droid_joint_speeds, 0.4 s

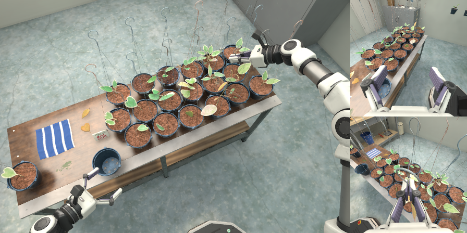R joints 133 18 59 45 -46 99, 799 -314 1182, 64 51 -57, 62 -78 0, 1. L joints 155 45 107 40 -43 61, 565 294 1119, 41 -81 -42, -89 -45 -1, 96. Torso joints 643. Camera 349 152 1891, 40 -18 -90, -42 -91 0

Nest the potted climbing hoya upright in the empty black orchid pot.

[0.03, -0.01, -0.04, -0.05, -0.04, 0.08, 1.00, 0.01, 0.01, 0.00, -0.01, 0.00, 0.00, 0.00, 0.000]
